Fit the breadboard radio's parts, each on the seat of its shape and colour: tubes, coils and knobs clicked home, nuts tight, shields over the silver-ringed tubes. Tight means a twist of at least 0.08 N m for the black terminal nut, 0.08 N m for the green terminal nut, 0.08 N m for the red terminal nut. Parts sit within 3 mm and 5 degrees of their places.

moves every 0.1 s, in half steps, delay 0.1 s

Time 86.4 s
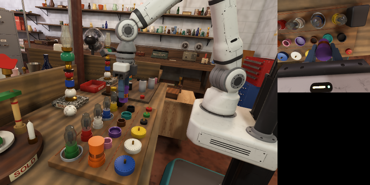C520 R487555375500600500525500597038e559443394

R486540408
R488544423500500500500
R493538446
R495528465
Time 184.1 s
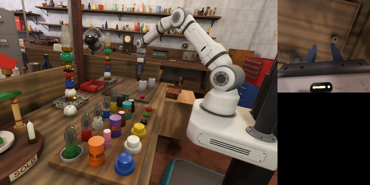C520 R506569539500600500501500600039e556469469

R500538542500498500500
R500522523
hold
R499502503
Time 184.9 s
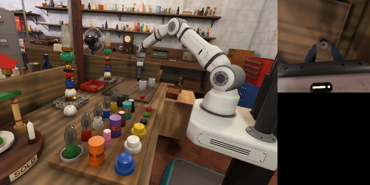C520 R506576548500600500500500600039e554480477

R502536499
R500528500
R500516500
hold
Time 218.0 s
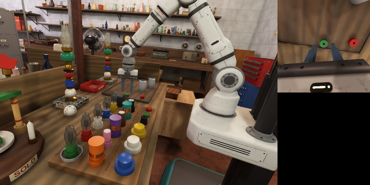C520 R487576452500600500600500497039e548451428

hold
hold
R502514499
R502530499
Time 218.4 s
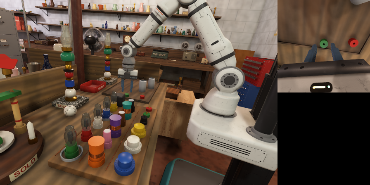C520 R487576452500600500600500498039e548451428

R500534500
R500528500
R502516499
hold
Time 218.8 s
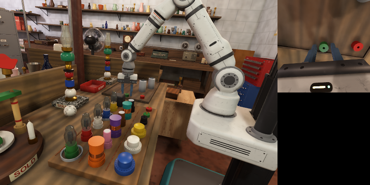C520 R487583452501600500600499498039e545454429

hold
R500500500500500500461
hold
hold
hold
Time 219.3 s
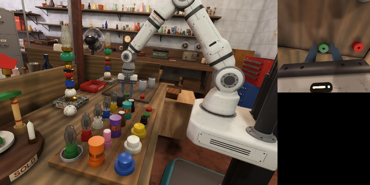C520 R487583452500600500600500498033e544454429

hold
hold
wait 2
R502484499
R503472493500498500500
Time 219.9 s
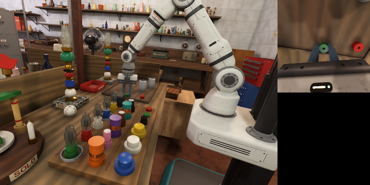C520 R487583452500600500600500498025e544454429

R510468478501490502500
R516474460500480500500
R523472442500472500500
R529470429500466500500
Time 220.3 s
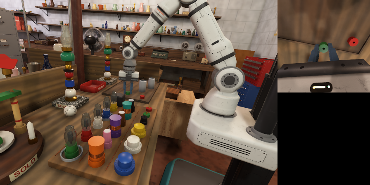C520 R489577448500600500600500505025e549450426

R532468422500464500500
R534468421499464498500
R534470421497464499500
R534470421497464499500
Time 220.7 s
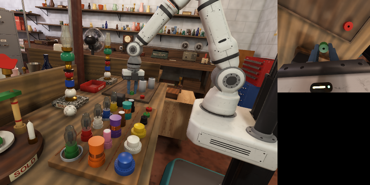C520 R495571432500600501595500530025e558443417

R534470421500464500500
R532472422500464500500
R532476425499464498500
R530482426499466498500
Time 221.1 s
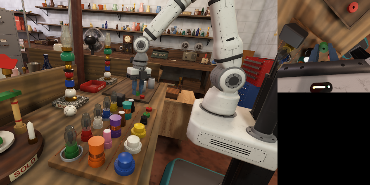C520 R503564415499600501584500554025e568438409

R532500425497466499500
R532516425498466501500
R529528431500468500500
R523530442499472498500
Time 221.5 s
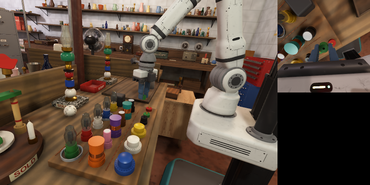C520 R509564399500600500567500574025e573437404

R516526457499478498500
R511518472498486501500
R508510486498492501500
R502502496
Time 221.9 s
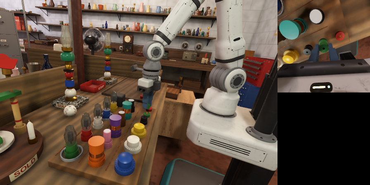C520 R513569389500600500554500584025e571438400

hold
hold
R498508501
R498518501
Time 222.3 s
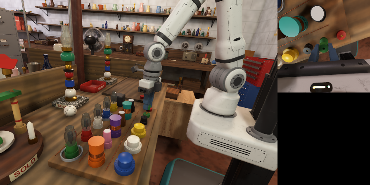C520 R513570388500600500553500585025e570438400

R500520500
R500516500
R501516502
R501516502500506500500
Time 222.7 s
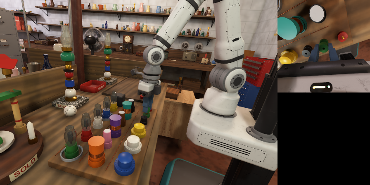C520 R513573388500600500553500585025e567439399

R500510500500540500500
R498504501500576500500
R498504501500594500500
R498504501502598499500
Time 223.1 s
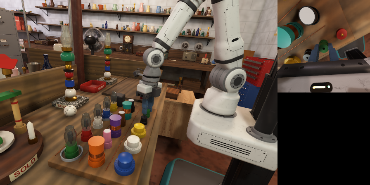C520 R513575389500600500574500567025e565440399

R498504501502600499500
R498504501502600499500
R498504501502598499500
R498504501502598499500
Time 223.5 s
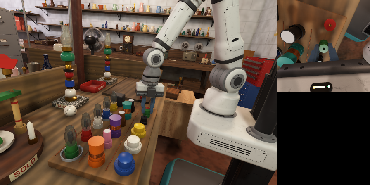C520 R513575389500600500600500502025e565440399

R498504501502598499500
R498504501502600499500
R498504501502600499500
R498504501502592499500
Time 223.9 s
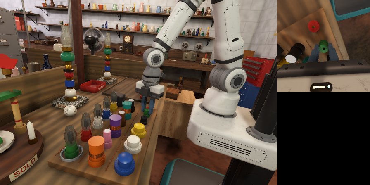C520 R513575389500600500577500437025e565440399

R498504501502558499500
R498504501502524499500
hold
hold
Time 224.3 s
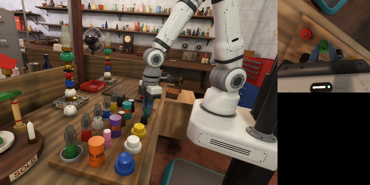C520 R513575389500600500543500410025e565440399

R498504501500500500510
R498504501500500500509
hold
hold
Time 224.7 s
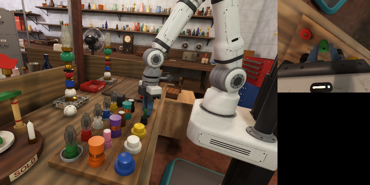C520 R513576389500600500543500410035e565440399

R500498500500492500500
R500498500500454500500
R500496500500412500500
R502496499500392500500
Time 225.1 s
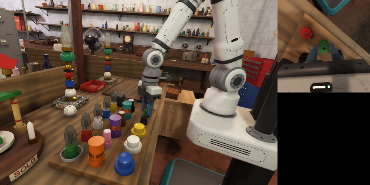C520 R513576389500600500554500416034e565440399

R502498499500388500500
R500500500500386500500
R500500500500386500500
R500500500500386500500
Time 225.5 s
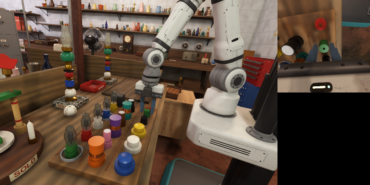C520 R513575389500600500598500481034e565440399

R500500500499386498500
R500498500499386498500
R500500500500388500500
R500500500498388501500
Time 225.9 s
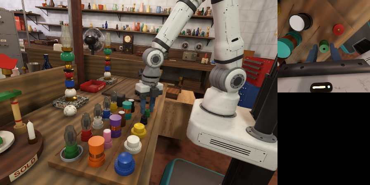C520 R513575389500600500580500560034e565440399

R500500500500386500500
R501500502500386500500
R500500500500386500500
R500500500500388500500
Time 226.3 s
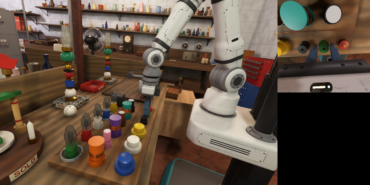C520 R513575389500600500500500600034e565440399

R500500500500388500500
R500498500499386498500
R500498500499386498500
R500500500500386500500
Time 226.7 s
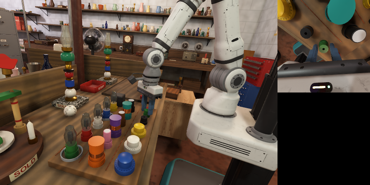C520 R513575389500600500434500575034e565440399

R500500500498386501500
R500500500498386501500
R500500500500388500500
R500500500500386500500
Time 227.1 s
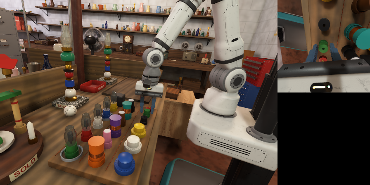C520 R513575389500600499400500502034e565440399

R500500500500386500500
R501500502498386501500
R500500500498388501500
R500500500500388500500
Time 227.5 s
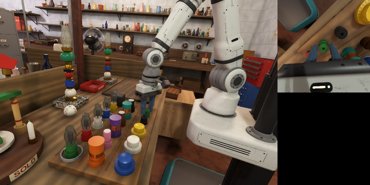C520 R513575389500600500431500427034e565440399

R500500500500394500500
R500498500500432500500
R500498500500474500500
hold
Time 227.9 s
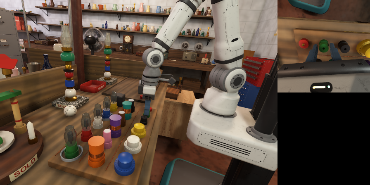C520 R513575389500600500493500400034e565440399

R500500500500500500466
hold
hold
hold
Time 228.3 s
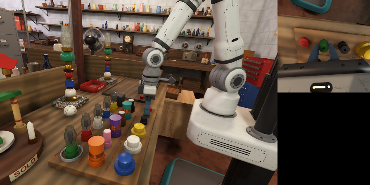C520 R513575389500600500496500400026e565440399

R500500500500508500500
R500500500500546500500
R500500500500588500500
R500500500500610500500
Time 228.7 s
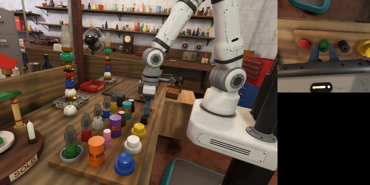C520 R513575389500600500482500402025e565440399

R500500500500612500500
R500500500500612500500
R500500500500614500500
R499500498502614499500
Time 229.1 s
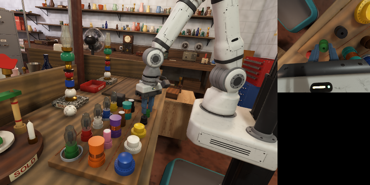C520 R513575389500600500417500445025e565440399

R499500498502614499500
R499500498502614499500
R499500498502614499500
R497500499500612500500
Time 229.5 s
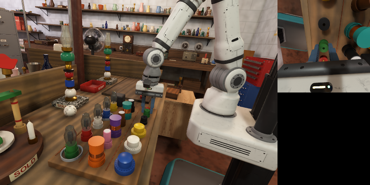C520 R513575389500600500403500524025e566440399

R497500499500612500500
R497500499500614500500
R497500499500614500500
R497500499502614499500
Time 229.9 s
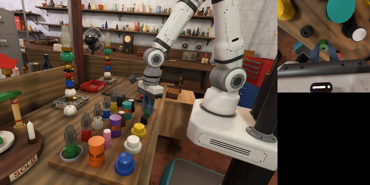C520 R514575389500600500462500592025e566439399

R496500500502614499500
R496500500500614500500
R496500500501614502500
R497500502501612502500
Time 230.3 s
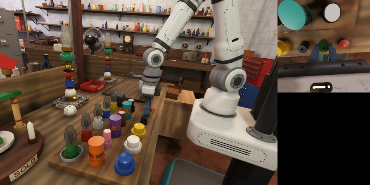C520 R514575389500600500532500595025e565440399

R497500502501612502500
R497500502502614499500
R497500502502614499500
R498500504502614499500
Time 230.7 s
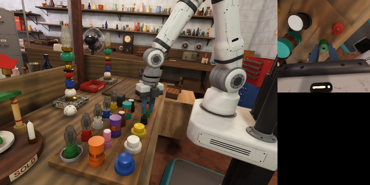C520 R513575388500600499592500540025e565440399

R498500504502614499500
R499500503502614499500
R499500503502612499500
R499500503502612499500
